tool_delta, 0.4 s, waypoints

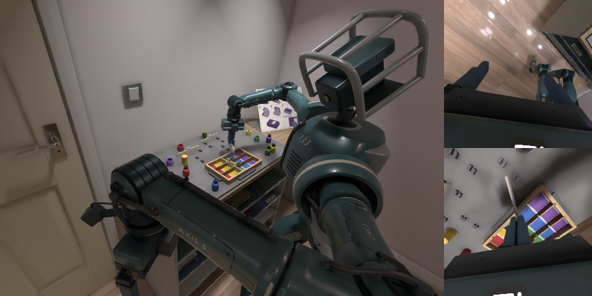R 88 537 986, 0 100 3, 98 0 22, 2. L -95 404 228, 0 100 0, 28 0 96, 110. Base. Camera 650, 4 51 86, 100 -8 0

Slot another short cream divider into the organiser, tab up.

R435519499501501448498 L500500500 B500500500
